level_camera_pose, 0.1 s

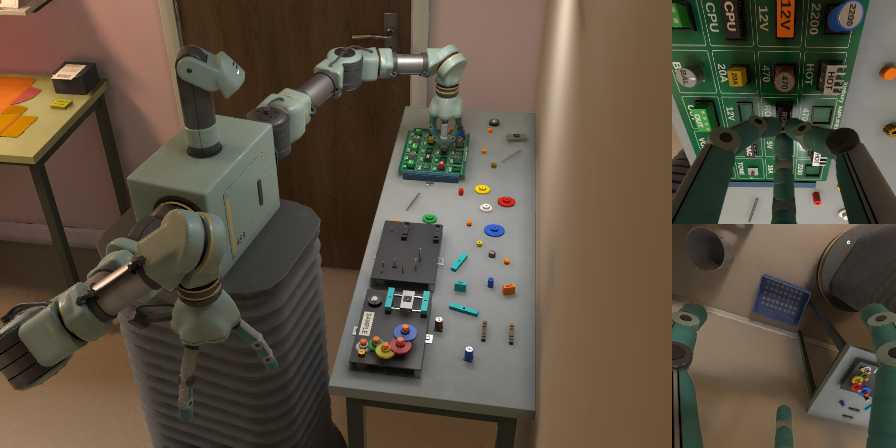R -213 843 806, 0 100 0, 38 0 92, 142, tips 0 -82 147, 71 41 147, -71 41 147. L 253 1111 1893, -1 100 -1, 94 1 33, 4, tips 0 9 147, 10 -6 147, -9 -5 147. Base. Camera 1164, -3 59 81, 100 4 0
R447711452500600500538500592142t500500500i500500500m500500500 L563778723499600499594501533004t500500500i500500500m500500500 B500500500

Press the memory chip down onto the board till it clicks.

L563778724500600500594500533000t500495500i495503500m505503500
